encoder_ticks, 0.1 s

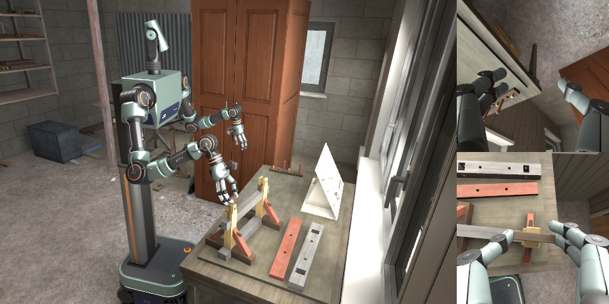R joints 15 31 112 18 -96 107, 560 -402 286, 49 -20 -85, -20 -97 11, 50, tips 0 -34 145, 12 30 146, -12 36 147. L joints 3 25 119 20 -111 -38, 438 342 204, 16 10 -98, -67 74 -4, 72, tips 0 45 145, 12 -45 147, -12 -44 146. Torso joints 825. Base. Camera 770 -1371 915, -21 89 -40, 97 24 3
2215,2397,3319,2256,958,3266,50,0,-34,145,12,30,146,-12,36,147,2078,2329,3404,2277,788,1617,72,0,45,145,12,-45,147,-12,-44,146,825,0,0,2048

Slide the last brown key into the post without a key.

2210,2396,3313,2260,967,3267,35,0,-28,144,12,30,146,-12,28,146,2078,2329,3404,2278,788,1617,73,0,45,145,12,-45,147,-12,-44,146,825,0,0,2048
